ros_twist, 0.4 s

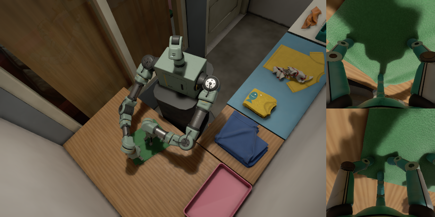R 576 -96 801, 0 0 -100, -76 65 0, 37, tips 0 -27 147, 23 13 147, -23 13 146. L 396 -60 800, 0 0 -100, 86 -52 0, 131, tips 0 73 146, 64 -37 146, -63 -37 146. Base. Camera 674 439 2204, -32 -35 -88, -50 85 -16

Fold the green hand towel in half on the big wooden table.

right_twist: {linear: {x: -0.001, y: 0.000, z: 0.002}, angular: {x: 0.00, y: 0.00, z: 0.00}}
right_gripper: {position: 0.039}
right_thumb: {thumb_x: 0.000, thumb_y: 0.001, thumb_z: -0.003}
right_index: {index_x: 0.000, index_y: 0.000, index_z: 0.000}
right_middle: {middle_x: 0.000, middle_y: 0.000, middle_z: 0.000}
left_twist: {linear: {x: -0.002, y: 0.002, z: 0.000}, angular: {x: 0.00, y: 0.00, z: 0.02}}
left_gripper: {position: 0.130}
left_thumb: {thumb_x: 0.000, thumb_y: 0.000, thumb_z: 0.000}
left_index: {index_x: 0.000, index_y: 0.000, index_z: 0.000}
left_middle: {middle_x: 0.000, middle_y: 0.000, middle_z: 0.000}
cmd_vel: {linear: {x: 0.000, y: 0.000}, angular: {z: 0.000}}
